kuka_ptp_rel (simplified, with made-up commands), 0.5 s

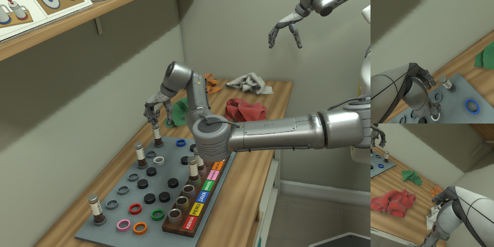R joints 22 138 -15 137 103 -37 48, 471 -400 1102, 0 0 -100, 100 0 0, 104, tips 9 -10 133, 25 112 135, 7 113 135, -11 113 131. L joints 76 40 -61 85 50 -83 67, 799 135 956, -2 0 -100, -99 -14 2, 44, tips 14 -20 134, 26 -81 135, 7 -81 135, -11 -43 71. Torso joints 621. Base. Camera 64 1085 1602, 48 -73 -49, -86 -49 -12

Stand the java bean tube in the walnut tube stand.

R: PTP_REL {A1 0.10, A2 0.11, A3 0.05, A4 0.11, A5 0.04, A6 -0.02, A7 0.09}
L: PTP_REL {A1 3.10, A2 -8.75, A3 -1.71, A4 -17.03, A5 -0.10, A6 6.07, A7 -5.30}
L: GRIP(44.7)
